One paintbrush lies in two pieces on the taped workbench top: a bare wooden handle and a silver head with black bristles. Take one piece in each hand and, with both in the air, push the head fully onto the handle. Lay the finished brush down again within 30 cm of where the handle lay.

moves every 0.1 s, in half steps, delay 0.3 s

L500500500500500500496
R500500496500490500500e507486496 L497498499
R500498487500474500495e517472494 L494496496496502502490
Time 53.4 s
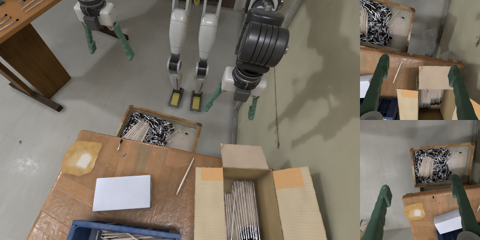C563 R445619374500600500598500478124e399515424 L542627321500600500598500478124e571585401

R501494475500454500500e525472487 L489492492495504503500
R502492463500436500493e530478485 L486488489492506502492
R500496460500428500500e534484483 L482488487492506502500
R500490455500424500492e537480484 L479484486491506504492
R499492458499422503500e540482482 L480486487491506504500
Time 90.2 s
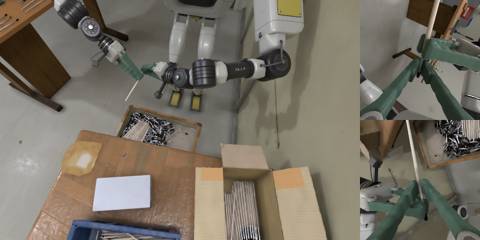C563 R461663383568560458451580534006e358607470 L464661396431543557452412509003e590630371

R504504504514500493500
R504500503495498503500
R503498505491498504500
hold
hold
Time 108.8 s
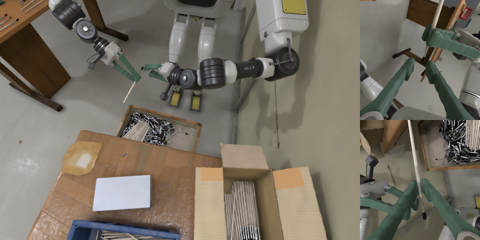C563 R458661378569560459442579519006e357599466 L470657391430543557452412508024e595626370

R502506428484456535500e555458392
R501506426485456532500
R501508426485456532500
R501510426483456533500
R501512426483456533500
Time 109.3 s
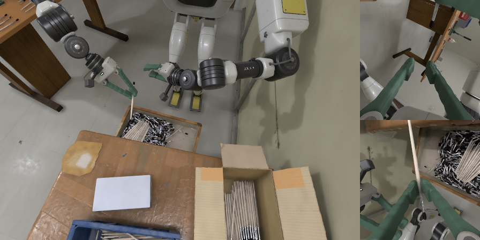C563 R457661358562575477422560482006e368593438 L470657391430543557452412508024e595626370

R498512425483456533500
R498514425483456533500
R500516424483456533500
R500520424483456533500
R498520425483458533500
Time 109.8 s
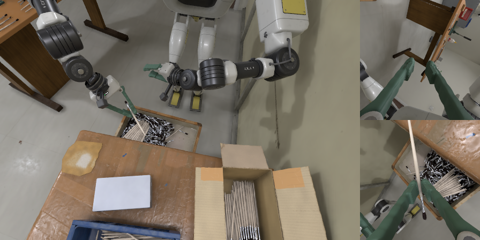C563 R457664338546588488425532442006e390581413 L470657391430543557452412508024e595626370

R497520423481458534500
R499522422481456534500
R499528427484458530500e629518471
R499542440486466525500
R499554458489478519500
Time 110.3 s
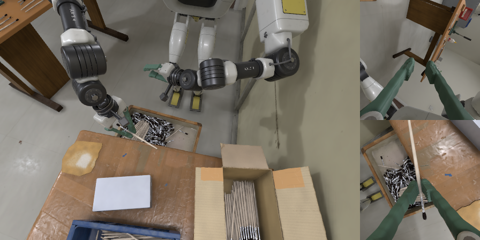C563 R457668317523597489450502413006e422575397 L470657391430543557452412508024e595626370

R499560480496490509500
R499550494
R497532499e501522502
R498514501e496508502
Re498504501
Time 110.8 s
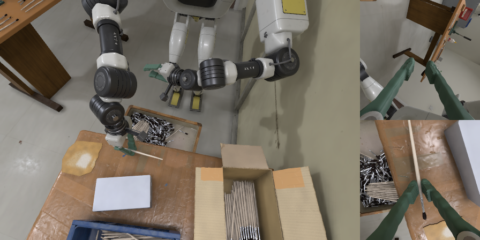C563 R457679304507598484476486404006e448585392 L470657391430543557452412508024e595626370

hold
R500502500
hold
R500500500500500500510
R500500500498500501505
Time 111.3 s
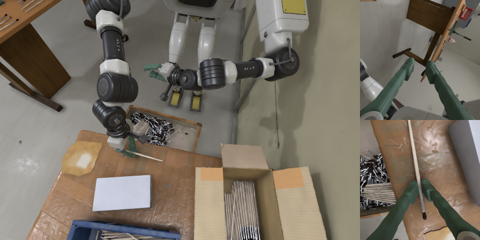C563 R456683304507598484475486404006e448588392 L470657391430543557452412508024e595626370

hold
hold
R500496500
R500486500
R499472503499500498518
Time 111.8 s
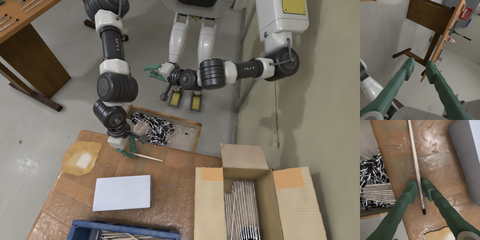C563 R456683304507598483475485404011e447587392 L470657391430543557452412508024e595626370

R494454505494500501500
R491438509490500503539e428442512
R488422513486500503500e408446517
R487410513484498504500e405444525
R488428508486498503500e433456522 Le500498500
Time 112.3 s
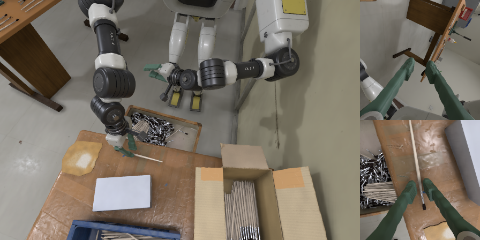C563 R456677304507598481475483405020e442581392 L470657391430543557452412508024e595626370

R496470506 L501500502
hold
hold
hold
hold
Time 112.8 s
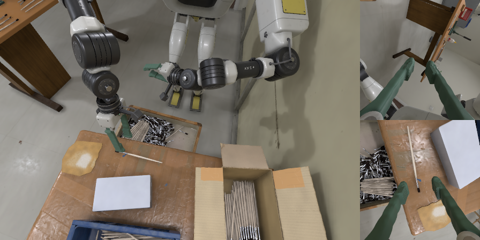C563 R453659307504595469477471407050e423569397 L470657391430543557452412508024e595626370

hold
R500500500
hold
hold
hold
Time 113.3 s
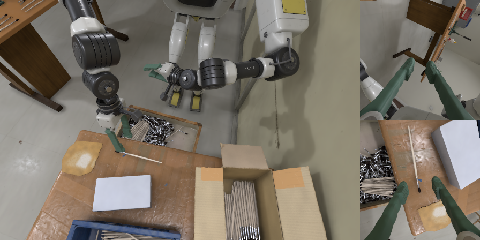C563 R453660307505595470477472407050e423569397 L470657391430543557452412508024e595626370

hold
hold
hold
hold
hold
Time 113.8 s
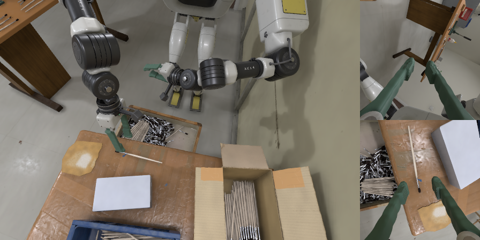C563 R453660307505595470477472407050e423569397 L470657391430543557452412508024e595626370

hold
hold
hold
hold
hold
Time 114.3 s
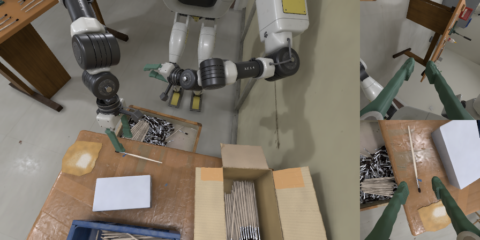C563 R453660307505595470477472407050e423569397 L470657391430543557452412508024e595626370

done
